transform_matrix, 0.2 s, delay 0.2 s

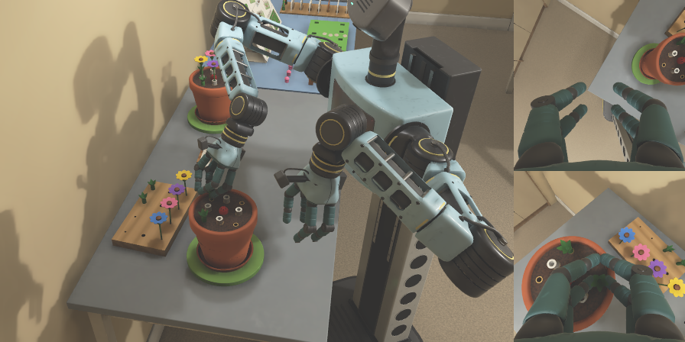R 467 -41 197, 55 15 -82, 27 -96 0, 0, tips 19 -5 130, 19 8 130, -19 12 131, -19 -12 131. L 361 273 330, 26 -1 -96, 0 -100 0, 35, tips 19 26 131, 19 -26 131, -19 -26 131, -19 26 131. Base. Camera 686 914 1038, -27 -73 -63, -94 34 0
right matrix: 0.789 0.273 0.550 0.467 0.225 -0.962 0.155 -0.041 0.571 0.001 -0.821 0.197; gripper: 0.000; thumb: 0.019 -0.005 0.130; index: 0.019 0.008 0.130; middle: -0.019 0.012 0.131; ring: -0.019 -0.012 0.131
left matrix: 0.965 -0.005 0.262 0.361 -0.004 -1.000 -0.005 0.273 0.262 0.004 -0.965 0.330; gripper: 0.035; thumb: 0.019 0.026 0.131; index: 0.019 -0.026 0.131; middle: -0.019 -0.026 0.131; ring: -0.019 0.026 0.131
base: 0.000 0.000 0.000

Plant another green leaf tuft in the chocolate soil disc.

right matrix: 0.789 0.273 0.551 0.467 0.225 -0.962 0.155 -0.041 0.572 0.001 -0.820 0.191; thumb: 0.019 -0.003 0.129; index: 0.019 0.005 0.129; middle: -0.019 0.005 0.129; ring: -0.019 -0.005 0.129
left matrix: 0.965 -0.005 0.262 0.360 -0.004 -1.000 -0.005 0.273 0.262 0.003 -0.965 0.330; gripper: 0.036
